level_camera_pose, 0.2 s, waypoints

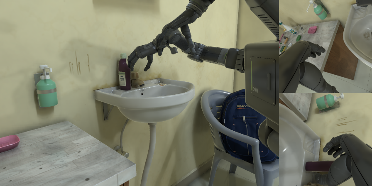R -7 107 986, -31 83 47, -92 -14 -37, 56, tips 15 12 124, 21 82 125, 4 82 125, -12 83 122, -28 84 109. L 132 24 741, 0 100 0, 100 0 -7, 96, tips 15 12 123, 21 -106 124, 4 -106 125, -13 -107 122, -28 -104 102. Camera 1185, -1 23 97, 100 4 0
R498527496469583547408486463056t500500500i500500500m500500500r500500500l500500500 L533506435500600500600500493096t500500500i500500500m500500500r500500500l500500500

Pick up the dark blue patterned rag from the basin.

R500532495477591535405487472054m499500500l500499500
